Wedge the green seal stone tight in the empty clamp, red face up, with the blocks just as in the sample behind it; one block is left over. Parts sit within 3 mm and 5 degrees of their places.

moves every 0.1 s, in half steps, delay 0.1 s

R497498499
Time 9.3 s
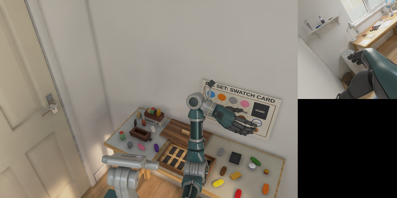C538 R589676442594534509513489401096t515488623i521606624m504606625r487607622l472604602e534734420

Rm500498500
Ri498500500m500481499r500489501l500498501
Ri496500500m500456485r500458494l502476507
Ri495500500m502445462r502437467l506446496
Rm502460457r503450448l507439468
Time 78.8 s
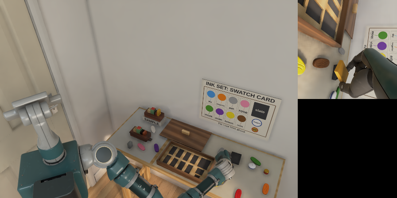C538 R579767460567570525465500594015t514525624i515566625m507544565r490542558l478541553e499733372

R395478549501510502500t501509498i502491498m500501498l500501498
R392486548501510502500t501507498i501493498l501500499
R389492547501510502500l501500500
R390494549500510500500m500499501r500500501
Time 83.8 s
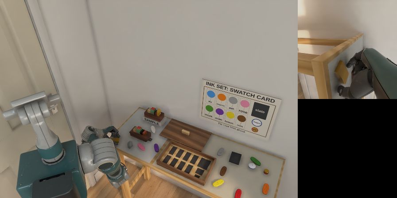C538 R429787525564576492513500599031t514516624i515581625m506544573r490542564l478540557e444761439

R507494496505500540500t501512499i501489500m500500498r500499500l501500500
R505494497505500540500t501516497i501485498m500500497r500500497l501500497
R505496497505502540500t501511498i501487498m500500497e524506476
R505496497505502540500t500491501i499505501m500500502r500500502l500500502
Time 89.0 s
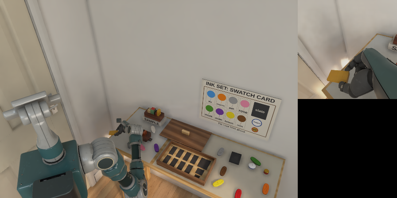C538 R432770525430571511515499599015t515525624i515566626m507544565r490541558l478541552e465763417

hold
R513468500495504487500
R528438501492508472500
R538432503489510463500t501509498r500501500
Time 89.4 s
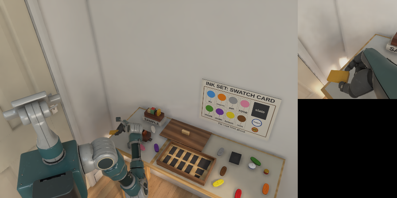C538 R435764526437577511518501598015t515525624i515566626m507544565r490541558l478541552e468762421

R535454502489510463500t501511498i501490497m500501500r500501499
R535470502489510463500t502512498i502488497m500501499l500501499
R533478503488508464500t501510498i501490498r500501498
R535482502488508464500t501512497i502489497m500500499
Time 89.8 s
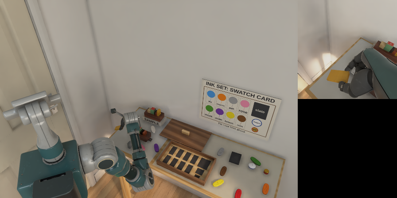C538 R443758526460591507525503597015t516525625i515565626m507545564r490542557l478542552e474757431

R536484504486508465500t500510497i501490497m500500499l500500499
R535484502486510465500t500508498i501491498
R533486503486510465500l501500500
R533488503486508465500i501492498m500500501r500500501
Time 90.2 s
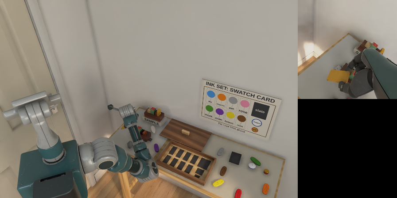C538 R451755527484599500532506594015t516525624i515566626m507545563r490543556l478542551e479751440

R534490505484508465500l501500501
R536490504483508464500m500500502
R536492504481508465500r500500501l500499501
R536494504482506466500
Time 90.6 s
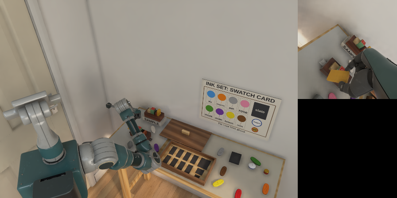C538 R459754528508599488539508592015t516525624i515566626m507545565r490543557l479541552e482745449

R534496505482506466500
R534498505482506466500
R534500505481506467500
R532506506481506469500
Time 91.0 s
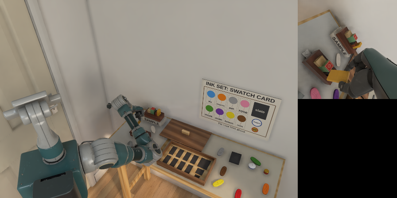C538 R468754529529592474545510589015t516525624i515566626m507545565r490543558l478541552e483739455

R528510506482506471500e534440534
R533524503481506469500e547424534
R544538502481508467500e527446526
R530538500484506479500i501491498
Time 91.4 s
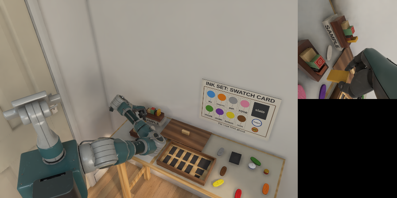C538 R476758529547579461552511585015t516525624i515566626m507545565r490543558l478541552e489728461

R509518500493502490500
hold
Ri501492498
hold
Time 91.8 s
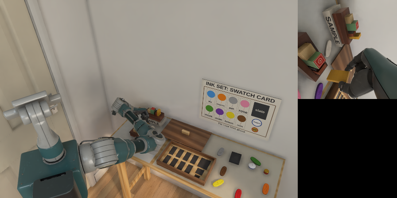C538 R477760529550575458553512584015t516525624i515566626m507545565r490543558l478541552e488728462

R499504498501498502500
R498510496498498501500
R496522497498498501500
R495536498
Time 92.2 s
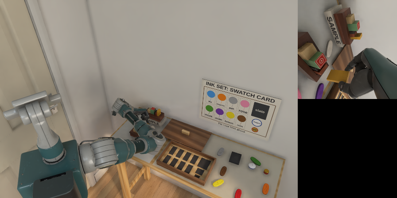C538 R477763529550576458552513584015t516525624i515566626m507545565r490543558l478541552e488729462

R492532502
R488518504
R486504507
R483502507
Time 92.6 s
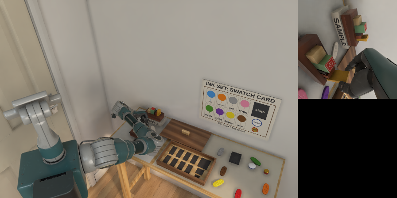C538 R475768531550576457552513584015t516525624i515566626m507545565r490543558l478541552e485731462

R488502504
R494506501
R500506500
R504504503
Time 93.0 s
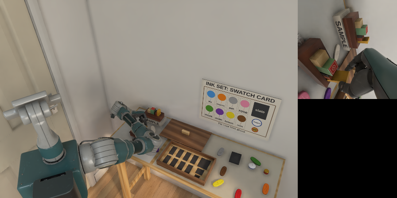C538 R474769532550576457552513584015t516525624i515566626m507545565r490543558l478541552e484731463

R504502503501500497500
R498504501502498495500
R492508493506498490500
R489508488512498485500
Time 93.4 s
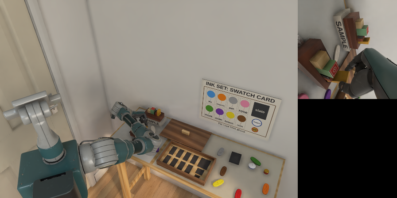C538 R474770532553574459552510585015t515525624i515566626m507545565r490543558l478541552e483732463

R491508487510500484500
R494508492505500488500
R498506496
hold
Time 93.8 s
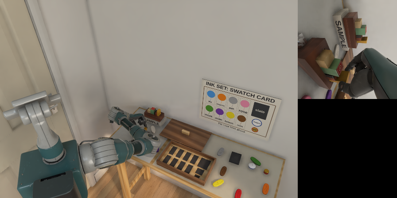C538 R473772531559572463552502585015t516525624i515566626m507545565r490543558l478541552e482733462

hold
hold
R499500498t500507499
R499502498t500506499i501493498m500500501r500499501l501500501
Rm500499502r500499502l501500502
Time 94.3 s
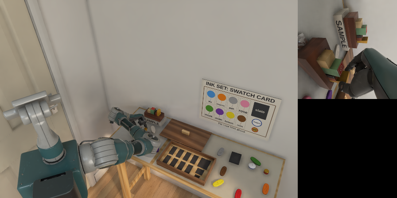C538 R473772531559572462552502585015t516525625i515566625m507544565r490542558l479541553e482733462

R499502498t500506499i501494499
R499504498m500500502
R499504498499500503500
hold
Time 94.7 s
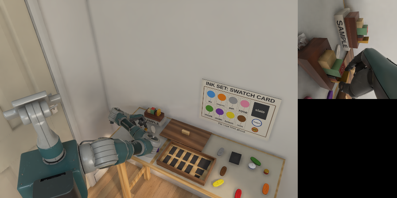C538 R473773531558572462552503585015t515525625i515566626m507544567r490542560l479541554e482734462

Rr500500501
Rt501505499i501495499m499500501l500499501
hold
Rt501504499i500496499m500500501
Rt500501500i500499500m501500500l500501500
Rt500499500i500501500l500501499
Rt500499500i500501500m500500499
Rt500498500i500502500
Rt500498500i500503500
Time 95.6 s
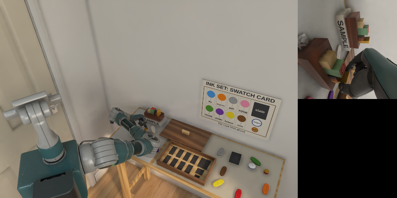C538 R473773531558572462552503585018t515523625i515567626m507544568r490542561l478541554e482734462

Rt500495500i500507500m500500501l501500501
Rt500493500i500509500m500500502r500500502l500500502
Rt500496500m500500505r500498503
Rm499500505r500498503l500500502
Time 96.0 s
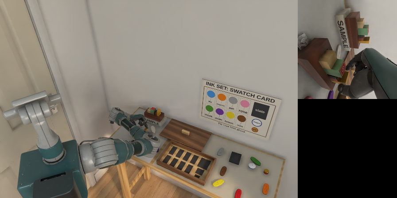C538 R473773531558572462552503585027t515517625i515575626m507544569r490541562l478541556e482734462

Rr500499503
Rm500500502l500500502
R498496496
R496480500l500499501
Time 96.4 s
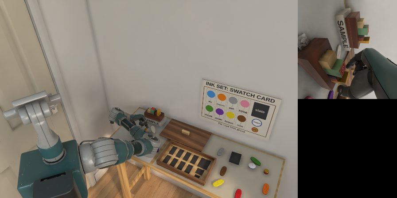C538 R473773531558572462552503585029t515517625i515577626m506544574r490540565l478541558e482734462

R492464502l501498502
R487450505l501499501e503476519
R481444503502498499500e520436537
R480444501e534392552
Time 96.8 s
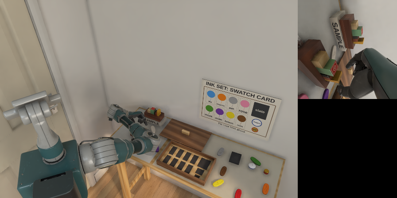C538 R471765532558572463551502586029t515517625i515577626m507544574r490540566l479539559e484728466

R485450497e531384549
R486456494498502501500e517398541
R481454494e506412533
R474438493e496400536
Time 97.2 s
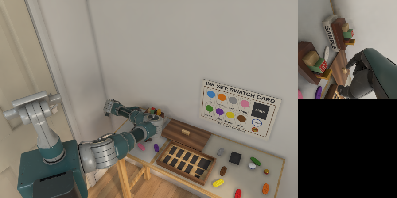C538 R467755532559572463551502586029t515517625i515577626m507544574r490540566l479539559e488706474

R470428495e493398531
R479446495500502500500e492428520
R491478496
hold
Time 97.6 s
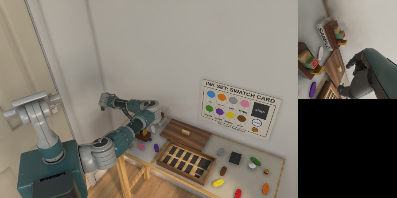C538 R463745531559572463552502586029t515517625i515577626m507544574r490540566l479539559e487692479

hold
hold
hold
hold
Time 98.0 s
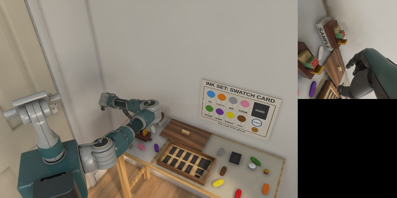C538 R463745531558572462552503585029t515517625i515577626m507544574r490540566l479539559e487692479

hold
hold
hold
hold
